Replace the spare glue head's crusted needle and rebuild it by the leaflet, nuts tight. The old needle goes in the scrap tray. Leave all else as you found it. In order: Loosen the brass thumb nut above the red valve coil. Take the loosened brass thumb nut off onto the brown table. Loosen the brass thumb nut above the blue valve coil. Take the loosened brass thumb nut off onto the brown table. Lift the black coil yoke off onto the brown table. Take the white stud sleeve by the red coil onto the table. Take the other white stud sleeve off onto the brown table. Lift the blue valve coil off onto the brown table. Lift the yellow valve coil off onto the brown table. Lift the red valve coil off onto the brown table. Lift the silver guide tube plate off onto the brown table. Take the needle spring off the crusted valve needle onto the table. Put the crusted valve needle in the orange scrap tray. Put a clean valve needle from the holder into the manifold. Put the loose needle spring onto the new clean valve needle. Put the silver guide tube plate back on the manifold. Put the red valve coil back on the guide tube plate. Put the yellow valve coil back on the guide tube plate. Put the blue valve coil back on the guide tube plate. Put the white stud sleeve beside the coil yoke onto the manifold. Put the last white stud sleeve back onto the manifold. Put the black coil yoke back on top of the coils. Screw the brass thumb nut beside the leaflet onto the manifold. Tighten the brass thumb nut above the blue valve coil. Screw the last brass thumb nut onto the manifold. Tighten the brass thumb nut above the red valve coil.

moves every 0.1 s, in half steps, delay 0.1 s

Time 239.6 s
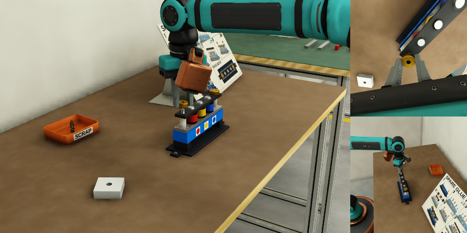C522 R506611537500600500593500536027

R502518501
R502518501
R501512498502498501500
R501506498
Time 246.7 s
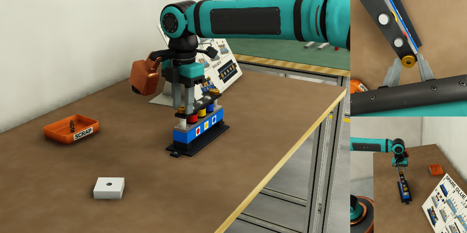C522 R505615538500600501580500440034

R501498498498358499500
R501498498498358499500
R501498498500360500500
R501496498500380500500
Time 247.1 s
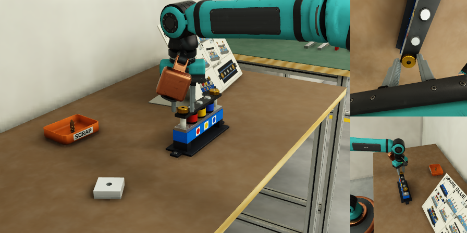C522 R505615538500600500599500517034

R501496498500414500465
R501498498500452500500
R501498498
hold
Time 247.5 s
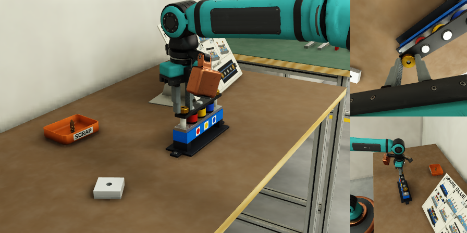C522 R505615538500600500580500560027

hold
R501498498500528500500
R501498498500572500500
R501498498500612500500
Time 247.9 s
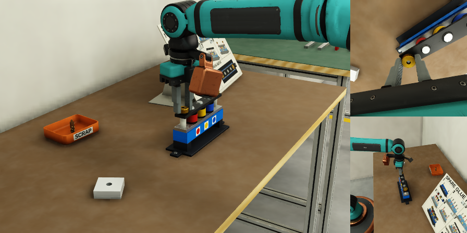C522 R505615538500600500580500560027

R501498498500632500500
R501498498500638500500
R501498498500640500500
R501498498500640500500
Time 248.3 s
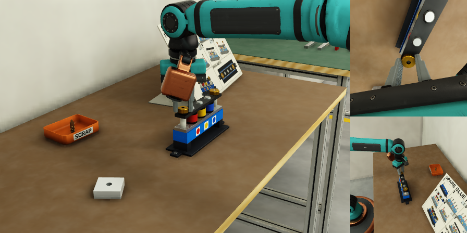C522 R505615538500600500599500486027

R501498498500640500500
R501498498500640500500
R501498498500640500500
R501498498500640500500
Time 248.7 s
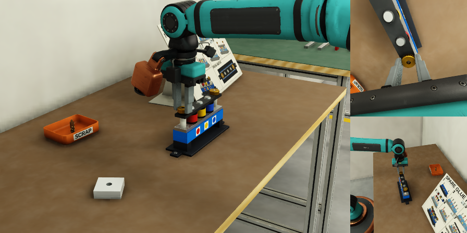C522 R505615538500600500566500425027

R501498498500640500500
R501498498500640500500
R501498498500640500500
R501498498500640500500
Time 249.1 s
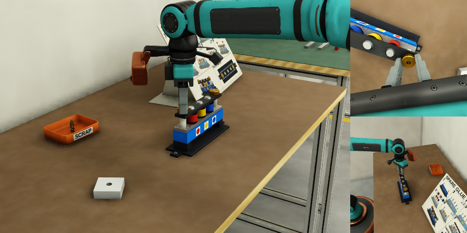C522 R505615538500600500482500402027

R501498498500640500500
R501498498500640500500
R501498498500640500500
R501498498500640500500
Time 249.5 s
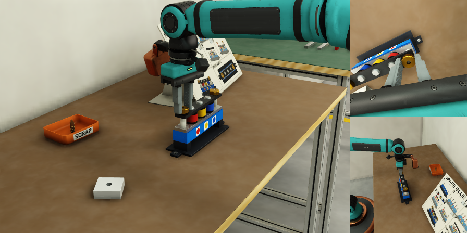C522 R505615538500600500417500445027

R501498498500640500500
R501498498500640500500
R501498498500640500500
R501498498500640500500
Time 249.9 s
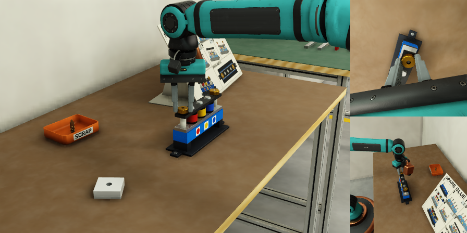C522 R505615538500600500401500512027

R501498498500640500500
R501498498500640500500
R501498498500640500500
R501498498500642500500
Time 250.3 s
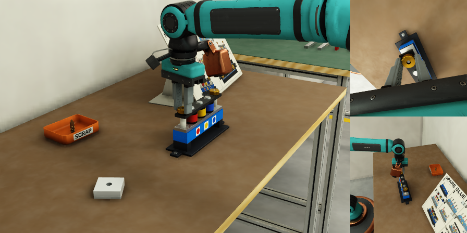C522 R505616538500600500440500580027

R501498498500642500500
R501498498500640500500
R501498498500626500500
R501498498500586500500
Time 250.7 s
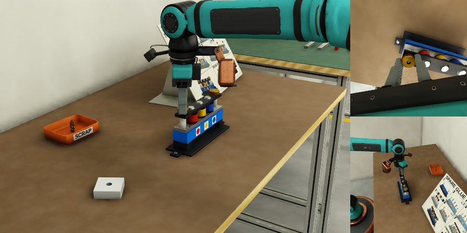C522 R505616538500600500526500597027

R501498498500544500500
hold
hold
hold
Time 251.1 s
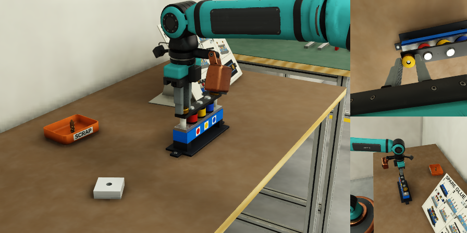C522 R505616538500600500552500586027

R501498498500500500510
R501498498500500500508
hold
hold
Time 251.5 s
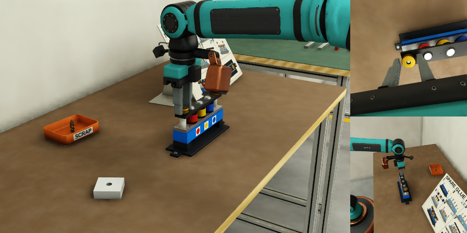C522 R505616538500600500552500586035

hold
R501498498500468500500
R501498498500424500500
R501498498500384500500
R501498498500364500500
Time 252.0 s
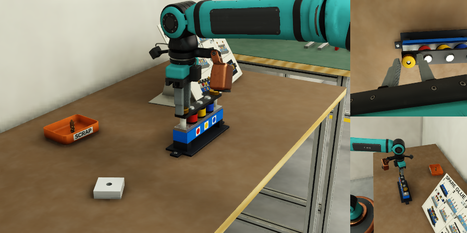C522 R505616538500600500531500595035

R501498498502358501500
R501498498502358501500
R502498497502358501500
R502498497500358500500
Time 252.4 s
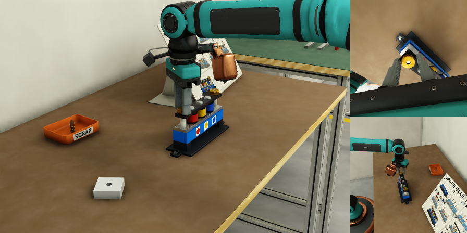C522 R505616538500600500444500583035

R502498497500358500500
R501496498500358500500
R501496498502358501500
R503496500502358501500
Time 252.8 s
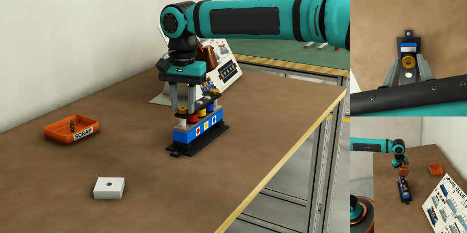C522 R505616538500600499403501526035

R503498500502358501500
R503498500500358500500
R501498498500358500500
R501498498500358500500
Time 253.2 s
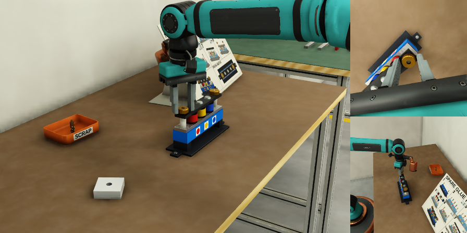C522 R505616538501600500421501439035

R501498498499358502500
R501498498499358502500
R501498498499358502500
R501498498500360500500
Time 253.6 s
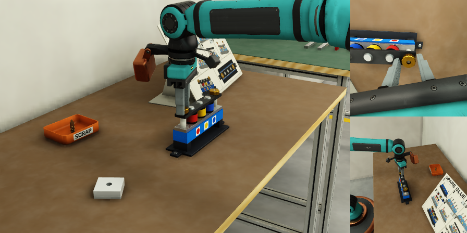C522 R505616538500600500491500400035

R502498497500360500500
R501498498500358500500
R501498498500358500500
R501496498500358500500
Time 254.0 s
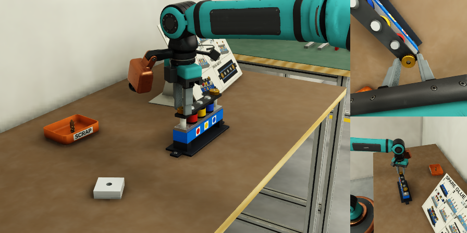C522 R505616538500600500566500425035

R501498498500358500500
R501498498498358499500
R503498500498358499500
R501498498498358499500
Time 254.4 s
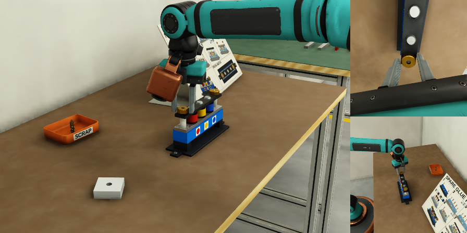C522 R505616538500600500600500496035

R501496498500366500500
R501498498500398500500
R501498498500434500465
R501498498500468500500
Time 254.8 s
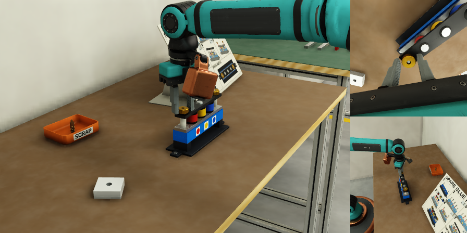C522 R505616538500600500582500557031

hold
hold
R501498498500510500500
R501498498500550500500
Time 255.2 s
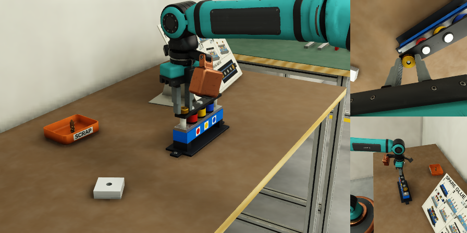C522 R505616538500600500579500561027

R501498498500592500500
R501498498500626500500
R501498498500636500500
R501498498500640500500
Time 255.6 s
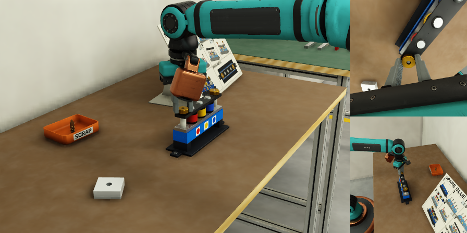C522 R505616538500600500599500516027

R501498498500640500500
R501498498500640500500
R501498498500640500500
R501498498500640500500
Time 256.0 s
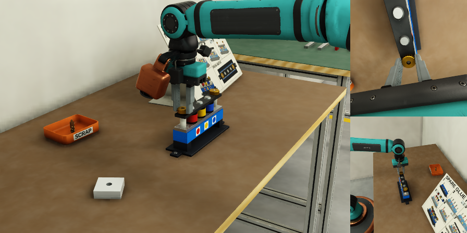C522 R506616538500600500574500432027

R501498498500640500500
R501498498500640500500
R501498498500640500500
R501498498500640500500
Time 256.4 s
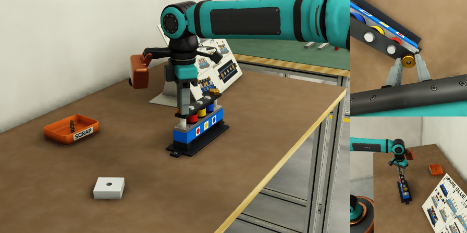C522 R506616538500600500502500400027

R501498498500640500500
R501498498500640500500
R501498498500640500500
R501498498500640500500
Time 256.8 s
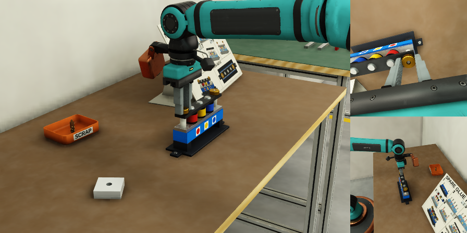C522 R506616538500600500429500429027

R501498498500640500500
R501498498500640500500
R501498498500640500500
R501498498500640500500
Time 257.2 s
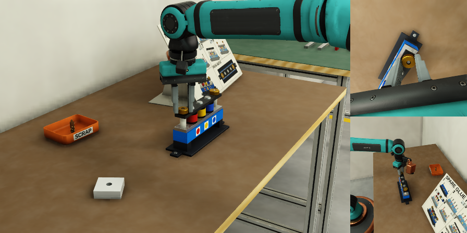C522 R505616538500600500400500502027

R501498498500640500500
R501498498500640500500
R501498498500640500500
R501498498500640500500
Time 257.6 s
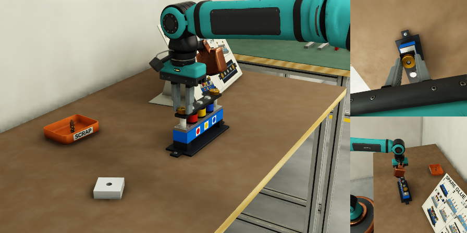C522 R505616538500600500425500566027

R501498498500640500500
R501498498500640500500
R501498498500640500500
R501498498500640500500
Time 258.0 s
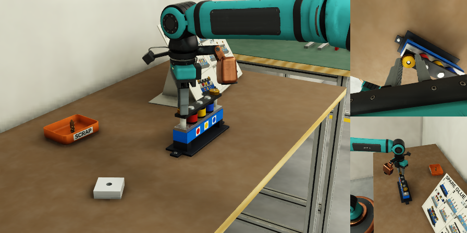C522 R505616538500600500506500600027

R501498498500610500500
R501498498500566500500
hold
hold
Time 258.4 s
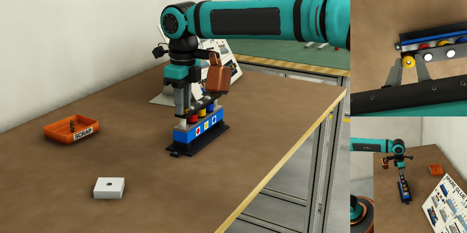C522 R505616538500600500552500586027

hold
R501498498500500500510
R501498498500500500508
hold
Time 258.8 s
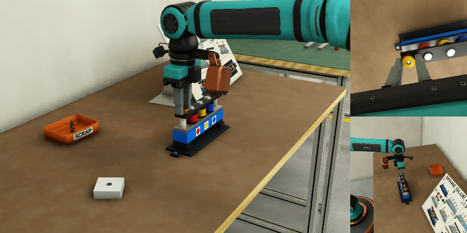C522 R505616538500600500552500585035

hold
R502496497500498500500
R501496498500468500500
R501498498500424500500
R501498498500384500500
R501498498500364500500
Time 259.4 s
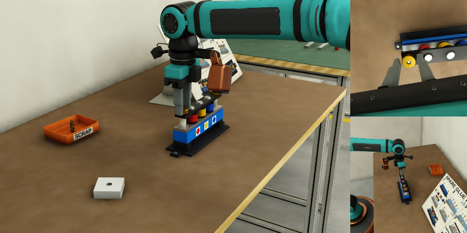C522 R505616538500600500539500592035

R502498497500358500500
R501498498502358501500
R501498498502358501500
R503498500502358501500
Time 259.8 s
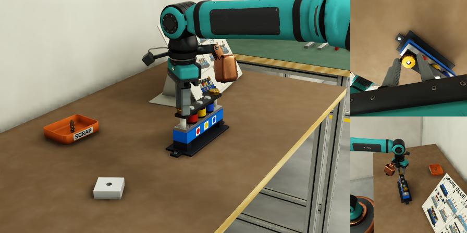C522 R505616538500600500453500588035

R503498500500358500500
R501498498500358500500
R501496498500358500500
R502496497502358501500
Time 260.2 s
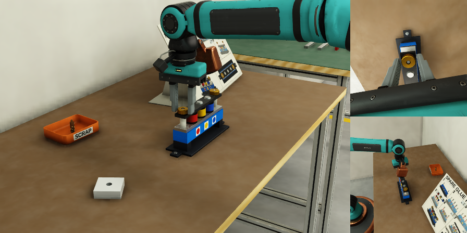C522 R505616538500600499406501535035

R502496497502358501500
R502498497502358501500
R501498498500358500500
R501498498500358500500
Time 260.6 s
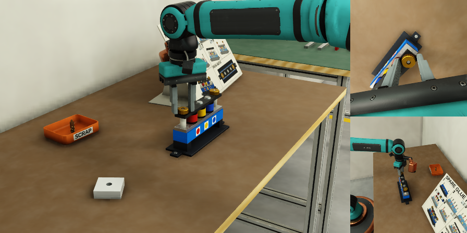C522 R505616538500600500415500447035

R501498498499358502500
R501498498499358502500
R503498500499358502500
R503498500500358500500
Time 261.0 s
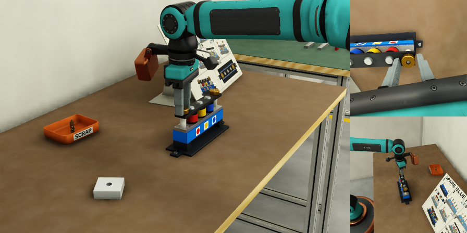C522 R505616538500600500471500404035

R501498498500360500500
R501498498500360500500
R501498498500358500500
R501498498500358500500
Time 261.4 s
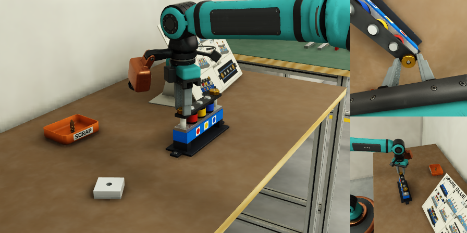C522 R505616538500600500549500413035

R501498498500358500500
R501498498500358500500
R501498498500358500500
R501496498500358500500
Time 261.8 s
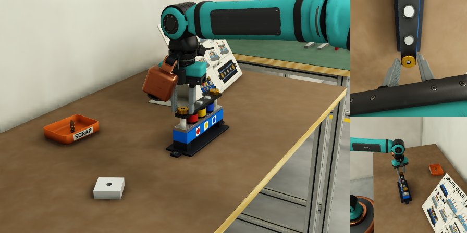C522 R505616538500600500597500476035

R501496498500366500500
R501496498501398498500
R501498498501434498465
R501498498501468498500
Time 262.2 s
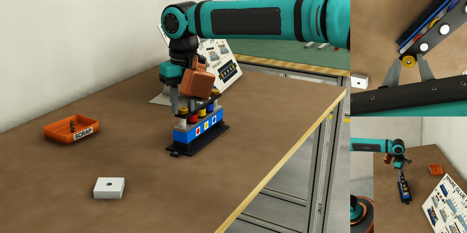C522 R505616538500600500584500554035

hold
hold
R501498498500510500500
R501498498500550500500
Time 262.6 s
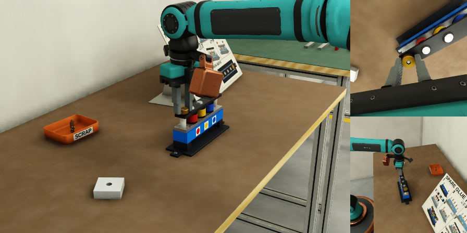C522 R505616538500600500579500562026

R501498498500592500500
R501498498500626500500
R501498498500636500500
R501498498500640500500
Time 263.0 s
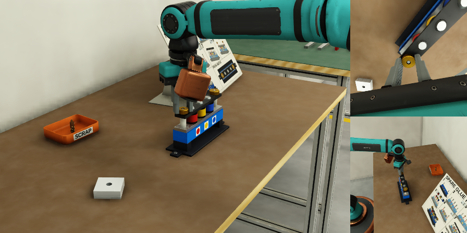C522 R505616538500600500599500516026

R501498498500640500500
R501498498500640500500
R501498498500640500500
R501498498499640502500
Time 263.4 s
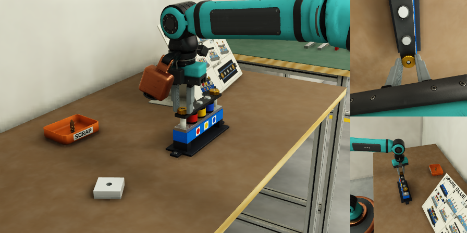C522 R505616538500600500580500440026

R501498498499640502500
R501498498500640500500
R501498498500640500500
R501498498500640500500
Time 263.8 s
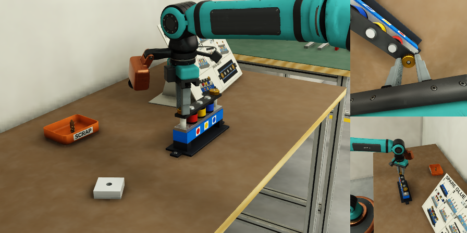C522 R505616538500600500512500401026

R501498498500640500500
R501498498500640500500
R501498498500640500500
R501498498500640500500
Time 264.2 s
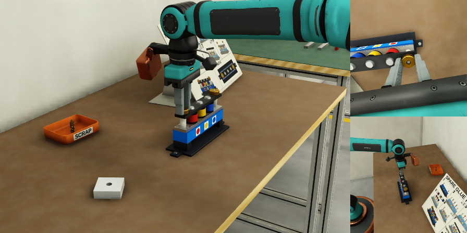C522 R505616538500600500437500422026

R501498498500640500500
R501498498500640500500
R501498498500640500500
R501498498500640500500
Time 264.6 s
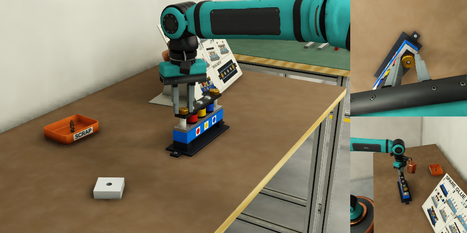C522 R505616538500600500400500492026

R501498498500640500500
R501498498500640500500
R501498498500640500500
R501498498500640500500
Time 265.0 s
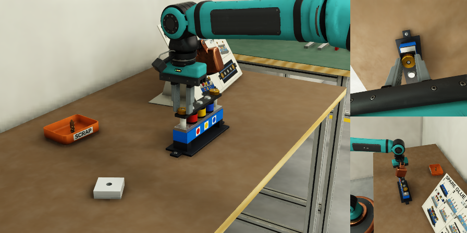C522 R505616538500600500419500558026

R501498498500640500500
R501498498500640500500
R501498498500640500500
R501498498500640500500
